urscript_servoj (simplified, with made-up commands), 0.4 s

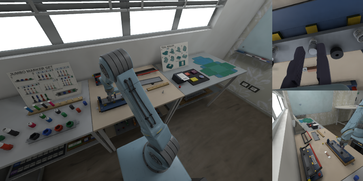R joints -23 37 -9 104 -2 46 -4, 545 145 77, 0 1 -100, 0 100 1, 22. Torso joints 530. Head -23 46. Camera 14 153 669, 64 -28 -72, -40 -92 0
servoj([-0.3991, 0.6391, -0.1596, 1.8216, -0.0394, 0.8079, -0.0685])
rq_move(176)
set_torso([0.530])
set_head([-0.4089, 0.8001])

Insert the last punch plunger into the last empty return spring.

servoj([-0.3853, 0.5963, -0.1651, 1.8255, -0.0632, 0.8541, -0.0913])
rq_move(151)
set_head([-0.4076, 0.8004])
